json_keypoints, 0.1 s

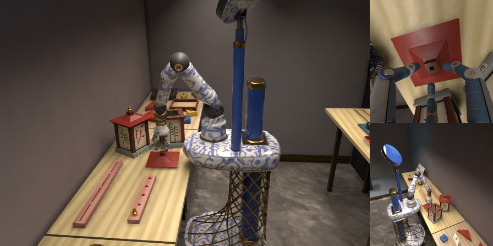R 360 -2 90, 0 0 -100, 75 -66 0, 54, tips 0 -35 146, 30 18 146, -30 17 146. Base. Camera 13 1588 920, 12 -91 -39, -99 -12 -3
{"arm": {"points": [359.9, -2.4, 210.5, 332.4, 22.2, 90.5, 387.6, -26.9, 90.5], "thumb": [0.0, -34.7, 146.4], "index": [30.4, 17.9, 146.2], "middle": [-30.2, 17.3, 146.2]}, "base": [0.0, 0.0, 0.000]}

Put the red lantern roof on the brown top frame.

{"arm": {"points": [359.0, -2.9, 209.6, 331.8, 21.9, 89.5, 386.8, -27.2, 89.6], "thumb": [0.0, -34.3, 146.3], "index": [29.9, 17.4, 146.2], "middle": [-29.9, 17.8, 146.0]}, "base": [-0.1, 0.1, 0.000]}
